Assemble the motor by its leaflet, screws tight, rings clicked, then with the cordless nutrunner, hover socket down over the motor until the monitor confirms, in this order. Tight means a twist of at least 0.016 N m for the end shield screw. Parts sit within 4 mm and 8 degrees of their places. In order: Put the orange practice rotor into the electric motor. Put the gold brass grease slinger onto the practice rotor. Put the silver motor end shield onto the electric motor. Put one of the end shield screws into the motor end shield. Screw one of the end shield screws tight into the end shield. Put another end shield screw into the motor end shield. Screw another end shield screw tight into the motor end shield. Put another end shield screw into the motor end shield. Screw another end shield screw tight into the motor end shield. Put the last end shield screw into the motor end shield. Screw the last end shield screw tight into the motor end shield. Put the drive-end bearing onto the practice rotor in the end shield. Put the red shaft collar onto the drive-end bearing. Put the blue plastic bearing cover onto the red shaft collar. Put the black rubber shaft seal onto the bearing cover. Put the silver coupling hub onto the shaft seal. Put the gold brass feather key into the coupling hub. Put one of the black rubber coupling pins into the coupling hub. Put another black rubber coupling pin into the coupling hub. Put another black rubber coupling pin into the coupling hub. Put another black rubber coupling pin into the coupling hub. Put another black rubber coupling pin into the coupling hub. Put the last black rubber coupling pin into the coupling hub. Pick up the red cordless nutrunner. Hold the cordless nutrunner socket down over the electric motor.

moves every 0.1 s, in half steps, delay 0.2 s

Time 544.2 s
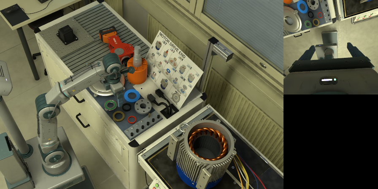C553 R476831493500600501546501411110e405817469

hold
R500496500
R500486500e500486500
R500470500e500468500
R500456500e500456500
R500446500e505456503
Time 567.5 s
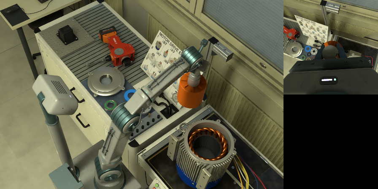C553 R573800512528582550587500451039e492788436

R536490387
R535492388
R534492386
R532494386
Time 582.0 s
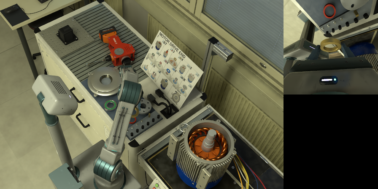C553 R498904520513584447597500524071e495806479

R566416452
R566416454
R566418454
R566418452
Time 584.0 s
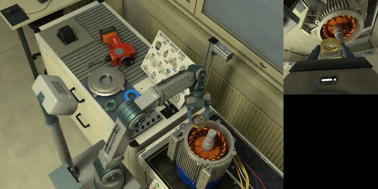C553 R576839464512584447597500524071e499792443

R527496478
R516498490
R509498496
hold
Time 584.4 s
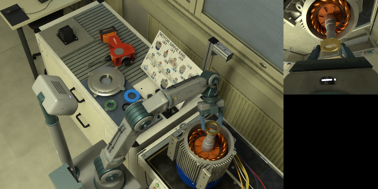C553 R588838455513584447597500524071e505794442

R499498498
hold
hold
hold
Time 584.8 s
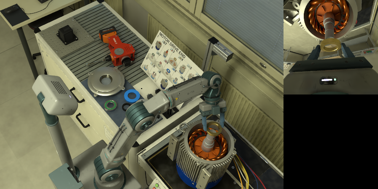C553 R589838455513584447597500524071e506794442

hold
R499508498
R499518496
R499524496
R499526496
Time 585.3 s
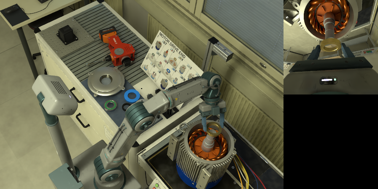C553 R589839454513584447597500524071e506794442

R499530498
R500532500
R501538502
R498546501
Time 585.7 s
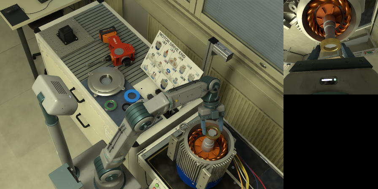C553 R589845454513584447597500524071e505794442

R498552501
R498552501
R500550500
R500550500
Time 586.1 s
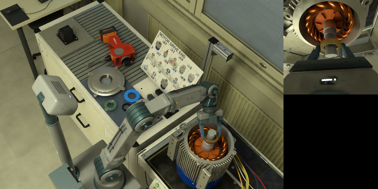C553 R589855454513584447597500524071e506794442

R500544500
R498536501
R498524501
R498512501
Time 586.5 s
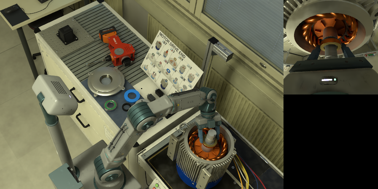C553 R589865454513584447597500523071e508795443

R500502500
R500500500
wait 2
R500502500500500500511
hold
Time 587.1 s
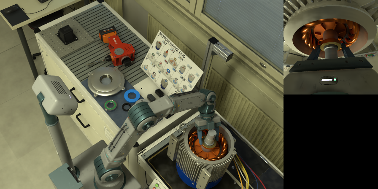C553 R589868454513584447597500524071e508795443

hold
hold
R500490500
R500474500
R500454500
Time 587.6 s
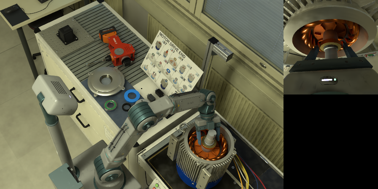C553 R589868454513584447597500524082e508795443

R500442500
R500434500
R500430500
R499424502
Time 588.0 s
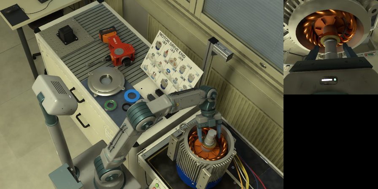C553 R589860454513584447597500524082e507795443

R496418509
R483434539502504501497
R463468586507510502500
R447506621509512502497e515514533
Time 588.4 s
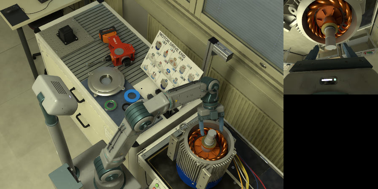C553 R589844455513584447597500524082e505794442

R441530629509514502500e514514538
R437542624511514501497
R435548623511514501500
R431550622511514501497
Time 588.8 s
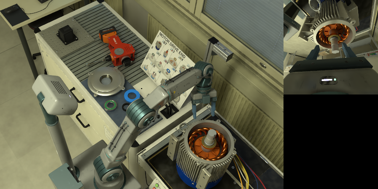C553 R579843476508587451599500516077e507796449

R430552618511514501500
R427552614513514501500
R424554611513514501500
R421554610513514501495
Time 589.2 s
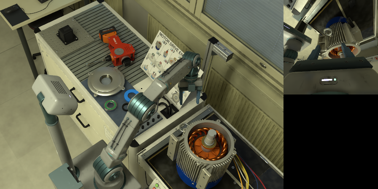C553 R565853501503590457600499506071e508799458

R419556608513514501500
R416556605513514501497
R415558601513514501500
R412558600512514499500
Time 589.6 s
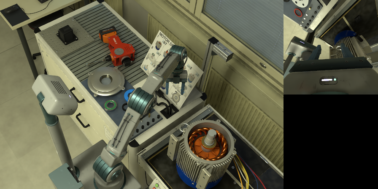C553 R549864524499594465600499496066e507804468

R410558598512514499500
R407558595512514499495
R404558591514514498500
R403558588514514498497
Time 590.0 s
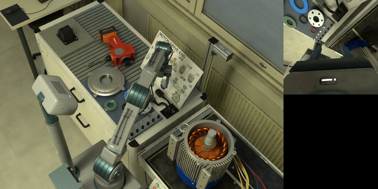C553 R531876545496596472599500486063e504809479

R399558587512514497500
R398558585512514497500
R395556581512514497500
R394556576512514497495
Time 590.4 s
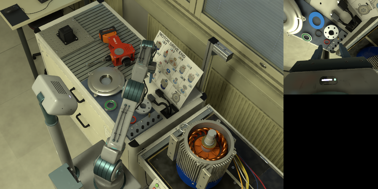C553 R511888563495598481597500475055e498815490

R393556574512512497500
R391556574512512497500
R388556571512514497500
R387554567511514495495
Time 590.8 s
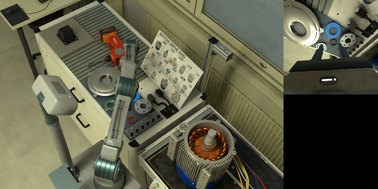C553 R488900580496599488594500466050e488824501

R386554563511514495500
R400548553511512495500
R425534538508508498500
R456518522506504498500
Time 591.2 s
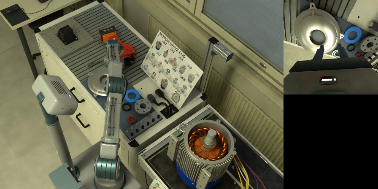C553 R465911594499600496590499457045e475836511

R480510511
R491504504
hold
hold
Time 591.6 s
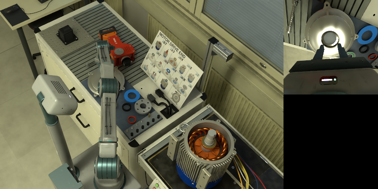C553 R454917599500600500588500453045e467843514

hold
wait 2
R502514499
R502528499
R502542499500502500500
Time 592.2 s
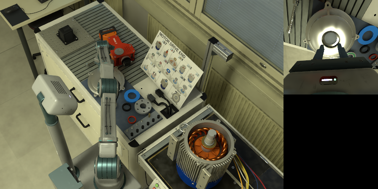C553 R453917600500600500588500453045e467843514

R500548500
R499550498
R499544498
R499538498
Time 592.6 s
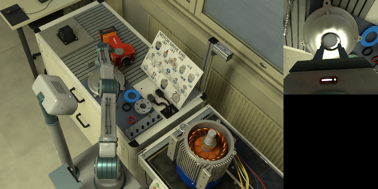C553 R454924600500600500588500452045e467846516

R500534500e508518506
R500526500
R502516499
hold
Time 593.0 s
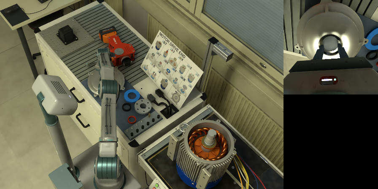C553 R453933600500600500588500452045e468849517

R500502500500500500530
R500502500
hold
hold
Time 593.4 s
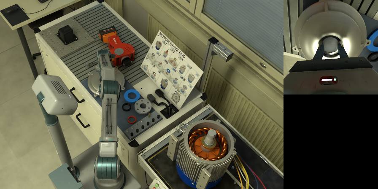C553 R453935600500600500588500452051e468850517

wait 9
R500486500
R500470500
R502446499
R503424497
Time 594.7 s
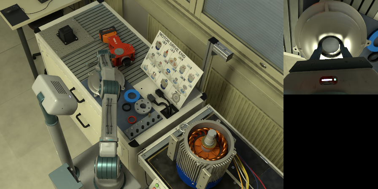C553 R453935600500600500588500452061e468850517

R515414488502502499500
R533414475502506499500
R557416458500512500500
R576420443500514500500
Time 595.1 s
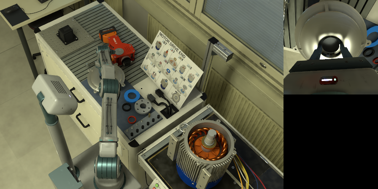C553 R454924599500600500588500452061e469844515

R587424436500516500500
R586426432500516500500
R585428430500516500500
R585428430500516500500
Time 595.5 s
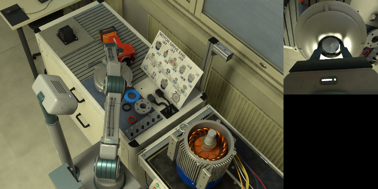C553 R468910589500600500583500444061e477826505

R585428428500518500500
R585428428500518500500
R582428427500516500500
R582426427500516500500
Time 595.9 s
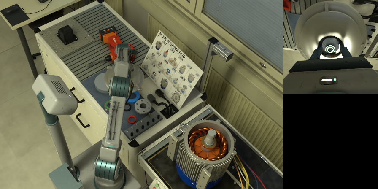C553 R486897574500600500576500435061e484811491

R582428425500516500500
R580428425500516500500
R580428425499516498500
R579428423499518498500
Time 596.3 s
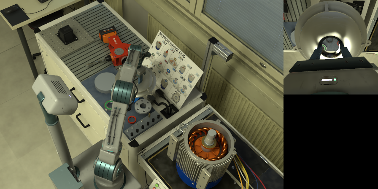C553 R502884559499600500567501426061e488801476

R579430421500518500500
R579430421500518500500
R576430420500518500500
R576432418499520498500
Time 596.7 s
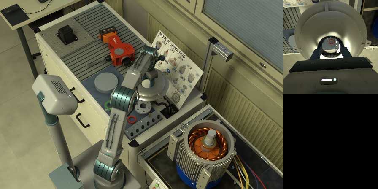C553 R519871544500600500558500418061e489795463

R575436416499524498500
R577438416500526500500
R577442414500528500500
R576444410499528498500
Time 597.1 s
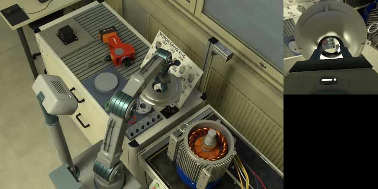C553 R534858527500600500545500411061e488791453

R573448408499532498500
R573452408500534500500
R575458406500536500500
R574462402500536500500
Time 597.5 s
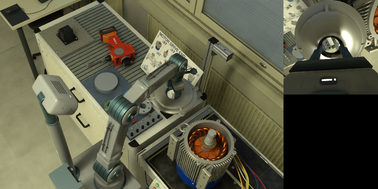C553 R550848509500600500526500403061e489789446

R573466400499536498500
R571472399499538498500
R571478399500540500500
R568484397500540500500
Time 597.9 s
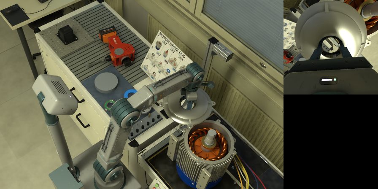C553 R565842489500600500500500400061e491789443

R568488395500540500500
R564488398498540499500
R551490418498532499500
R535492443499522498500
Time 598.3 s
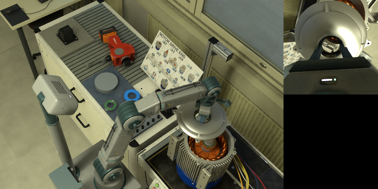C553 R580839468499600501471501404061e498791441

R518492466500512500500
R509490481500506500500
R504492491500504500500
R501492496
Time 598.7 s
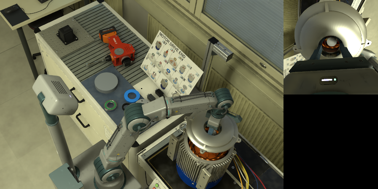C553 R589839455500600500454500411061e503792440

hold
hold
hold
hold
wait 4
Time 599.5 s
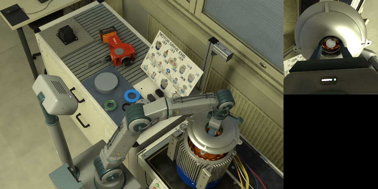C553 R590839454500600500453500412061e504793440

R498500501
R498510501
R498520501
R500522500
R498526499
R498530499
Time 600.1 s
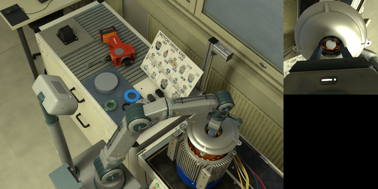C553 R590843454500600500453500412061e504793440

R498536499
R498542501
R498546501
R496546499
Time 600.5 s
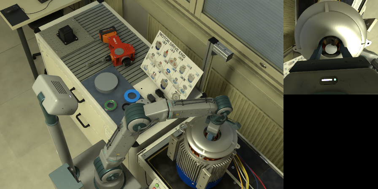C553 R590851454500600500453500412061e503792440

R496534499
R498522499
R498510501
R498506499
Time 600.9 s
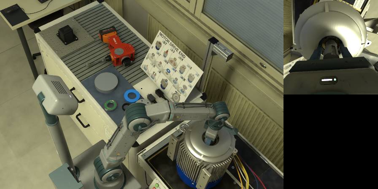C553 R590862454500600500452500412061e504793440

R499508498
R500510500
hold
hold
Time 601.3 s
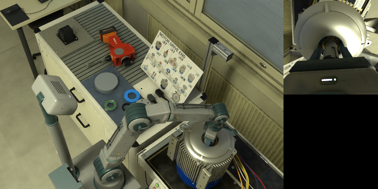C553 R589863454500600501452500412061e504793440

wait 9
R500510500498500501490
hold
hold
hold
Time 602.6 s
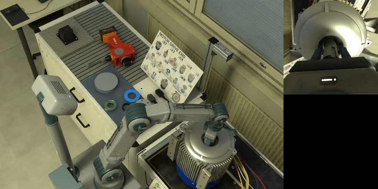C553 R589864454500600500452500412051e504793440

R500496500
R500478500500500500500
R500458500
R500444500
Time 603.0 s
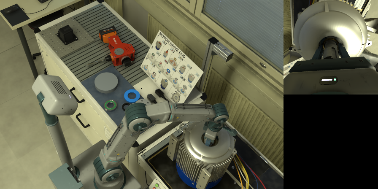C553 R589864454500600500452500412051e504793440

R500436500
R499430504
R492432517500496500497
R478440543500488500497
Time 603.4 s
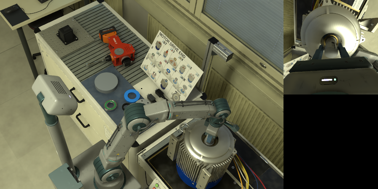C553 R589853454500600500453500412051e503792440

R462456568500480500500
R447480588500474500500
R438504595500468500497
R432520596501466502500
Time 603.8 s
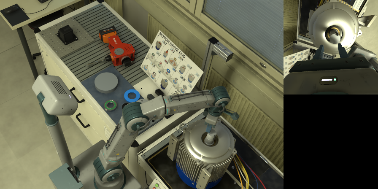C553 R585841462500600500459500409048e501792441

R429528591501466502497
R425532584500466500500
R419536579500464500500
R415542572500464500500
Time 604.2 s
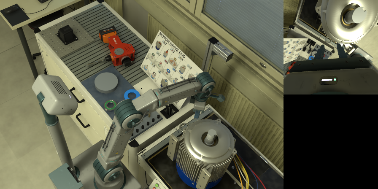C553 R572844481500600500482500402042e494790442

R416550566501464502495
R415558555502462501500
R416566549502462501500
R418574540500462500500
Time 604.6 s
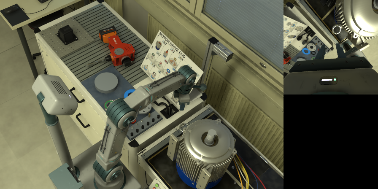C553 R554853496500600499507499400037e487788442

R422582533500462500496
R427588528500462500500
R429590523501464502500
R432592518501464502500
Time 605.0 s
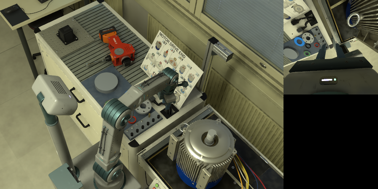C553 R537868505500600500535500406033e482787441

R434596515500464500495
R431594512502464499500
R428594511502466499500
R430594508501466502500
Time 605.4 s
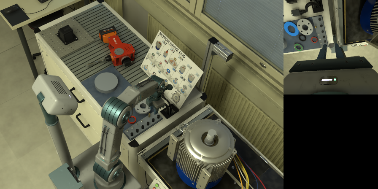C553 R523888509500600499558500418028e482788444

R427592507501464502496
R429592504500464500500
R426592501500466500500
R425592499500466500500
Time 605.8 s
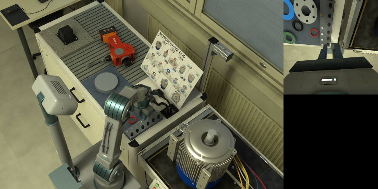C553 R509907511500600500576500436024e484790451

R433580497501470502497
R450558497502478501500
R468536496502486499500
R483518498500492500500
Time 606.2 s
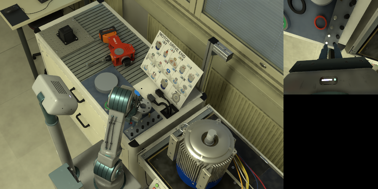C553 R494926511500600499590500456021e486794463

R494508500
hold
hold
hold
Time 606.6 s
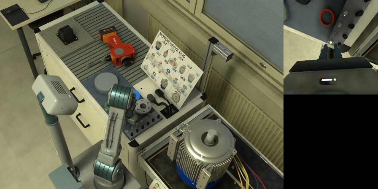C553 R489931511500600500593500462021e486796468

hold
R500500500
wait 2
R500514500
R500528500500502500500
R501538498
